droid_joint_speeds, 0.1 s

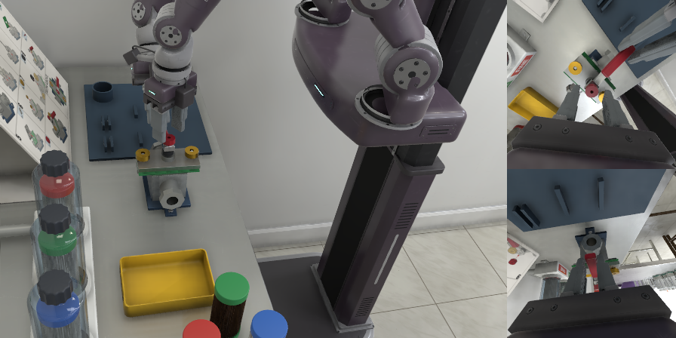R joints -2 35 45 74 61 45 -143, 459 -38 964, -2 62 -78, -100 -5 -1, 23. L joints -17 37 11 100 0 32 145, 453 67 1014, 0 0 -100, -79 -62 0, 43. Torso joints 822. Base. Camera 607 945 1698, -28 -71 -65, -96 25 14

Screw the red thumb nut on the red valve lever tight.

[0.00, 0.00, 0.00, 0.00, 0.00, 0.00, 0.00, 0.76, 0.04, 0.13, 0.02, -0.10, 0.08, 0.01, -0.04, 0.54, 0.000, 0.000, 0.000, 0.00]
